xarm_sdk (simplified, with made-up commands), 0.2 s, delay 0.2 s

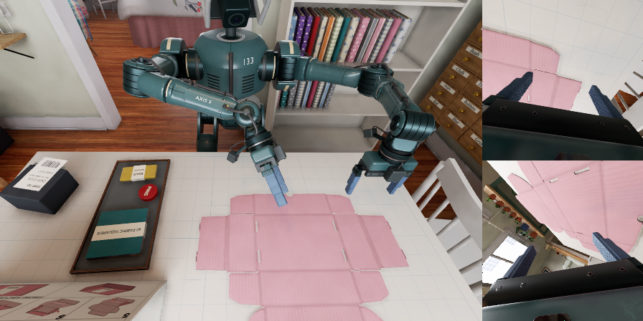R 605 125 139, 70 40 -60, -71 27 -65, 110. L 560 387 90, 9 0 -100, 0 100 0, 110. Base. Camera 902 3 584, -67 4 -74, 3 100 3
right.set_servo_cartesian([605.0, 124.8, 138.6, -132.5, 27.9, -83.5])
right.set_gripper_position(850)
left.set_servo_cartesian([559.5, 387.1, 90.4, -179.9, 5.4, -180.0])
left.set_gripper_position(850)
base.move(0.0, 0.0, 0.0)

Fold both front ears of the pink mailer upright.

right.set_servo_cartesian([578.8, 69.4, 120.1, -164.3, 27.7, -133.7])
left.set_servo_cartesian([559.6, 387.1, 90.1, -179.9, 5.4, -180.0])
base.move(-0.1, -0.1, 0.0)
